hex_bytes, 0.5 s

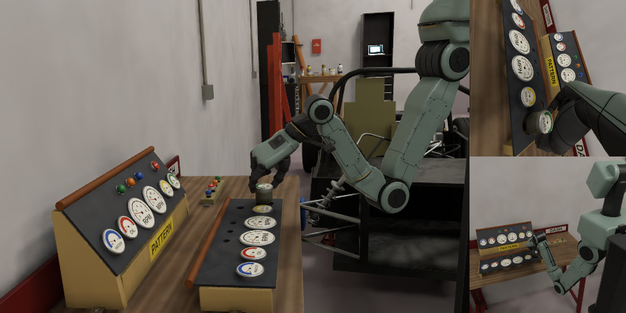R 66 343 1095, -21 88 42, -89 1 -46, 30, tips 20 23 149, 19 90 150, 8 54 75, -13 51 68. Base. Camera 450, -1 23 97, 100 5 0

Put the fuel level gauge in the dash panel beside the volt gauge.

8187FC82081D800832DEE800800800800800800800800800800800800800800800
